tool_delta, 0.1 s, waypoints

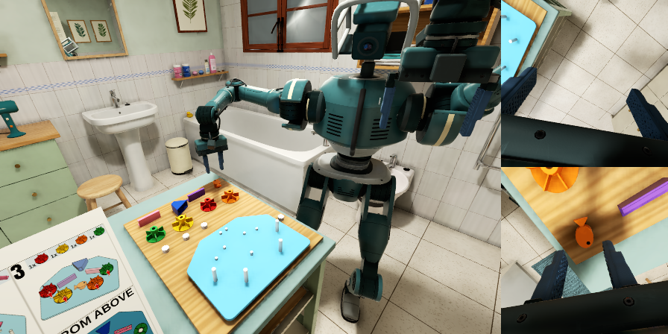R -158 430 792, 1 100 0, -91 1 -42, 44. L 295 144 394, 0 100 0, 90 0 -43, 110. Base. Camera 527, -2 48 88, 100 5 0

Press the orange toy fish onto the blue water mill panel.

R500500538500500502500 L500500499 B500500500
